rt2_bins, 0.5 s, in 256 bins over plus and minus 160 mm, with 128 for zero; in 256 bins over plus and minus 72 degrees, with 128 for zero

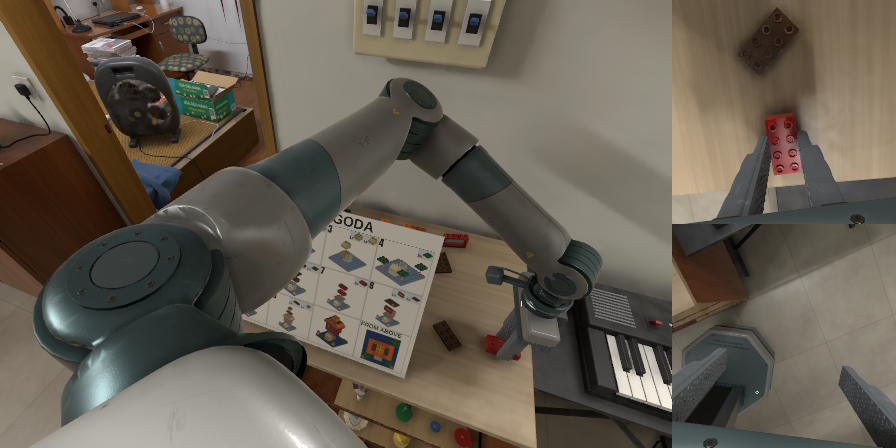R 432 -295 1104, 0 0 -100, 0 -100 0, 128. L 559 86 824, 0 0 -100, 82 58 0, 30. Base. Head 52 45. Camera 106 63 1474, 43 56 -71, 79 -61 0

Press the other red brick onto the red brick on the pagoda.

0 128 128 128 128 128 128 0 137 205 178 128 128 129 254 128 128 128 128 128
